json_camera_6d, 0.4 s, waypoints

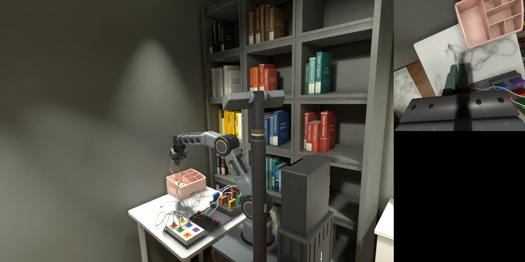R -130 203 1447, -18 81 56, 87 -14 48, 3. Base. Camera 762, -6 -98 -18
{"arm": {"position": [-0.130, 0.203, 1.447], "rotation": [-0.470, -0.568, 0.676, 0.865, -0.144, 0.480], "gripper": 0.003}, "base": [0.000, 0.000, 0.000]}

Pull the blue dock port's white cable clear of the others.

{"arm": {"position": [-0.138, 0.204, 1.441], "rotation": [-0.493, -0.565, 0.661, 0.849, -0.149, 0.506], "gripper": 0.001}, "base": [0.000, 0.000, 0.000]}
